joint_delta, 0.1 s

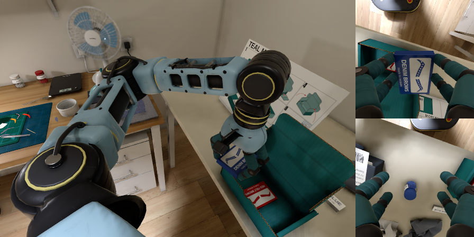R joints 91 55 -74 127 100 -103 -18, 368 -166 960, 0 0 -100, -1 100 0, 76, tips 19 -46 131, 19 46 131, -19 46 131, -19 -46 131. L joints 87 53 -70 126 99 -105 -16, 369 171 960, 0 -1 -100, 0 100 -1, 54, tips 18 34 130, 19 -36 131, -19 -35 131, -19 35 131. Torso joints 611. Base. Head 50 42. Camera 110 71 1317, 48 57 -67, 77 -64 0

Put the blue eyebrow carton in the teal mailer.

R500500500500500501500501t500499500i500500500m500500500r500500500 L500499499500499499500485t500490499i500517497m500517497r500484497 B500500500
